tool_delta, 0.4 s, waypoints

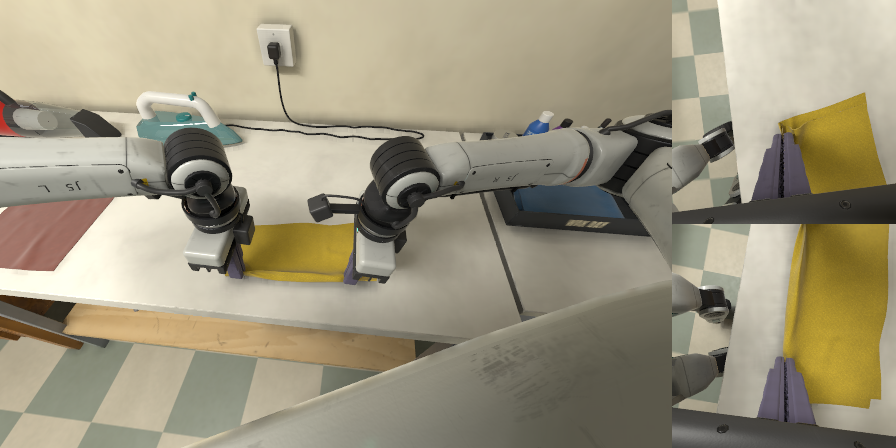R 28 441 218, -17 98 1, 7 0 100, 2. L -189 442 231, -14 99 1, 6 0 100, 2. Base. Head -17 52. Camera 467, 0 79 61, 100 0 0

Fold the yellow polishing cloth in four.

R500500498500500500522 L500500498500500500522 B500500500 E499500
